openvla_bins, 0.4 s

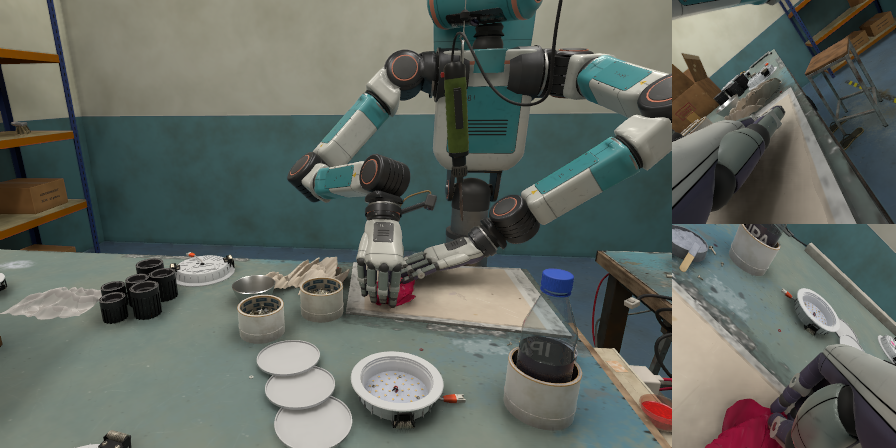R 95 130 753, 2 93 36, -13 36 -93, 0, tips 17 45 119, 21 59 122, 4 49 122, -13 51 119, -28 54 107. L 196 140 883, -22 92 34, 98 21 5, 26, tips 56 -104 74, 26 -140 93, 4 -150 97, -18 -142 92, -40 -120 81. Camera 1148, -1 -96 -30

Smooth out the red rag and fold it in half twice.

128 113 133 105 127 131 0 128 128 128 128 128 128 128 128 128 128 128 128 128 128 128 127 128 128 128 128 128 30 128 128 128 128 128 128 128 128 128 128 128 128 128 128 128
